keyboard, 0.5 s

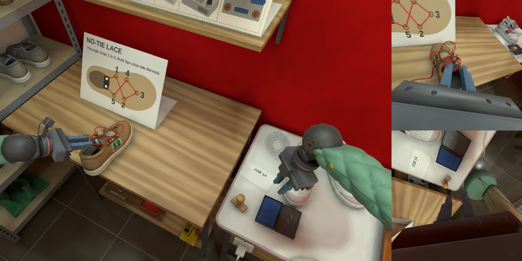R 242 732 371, -26 96 -5, 21 0 -98, 24. L -387 783 568, 69 53 50, 58 0 -81, 20. Base. Camera 928, -1 79 62, 100 1 0

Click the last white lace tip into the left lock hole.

L> a23 r28 s17
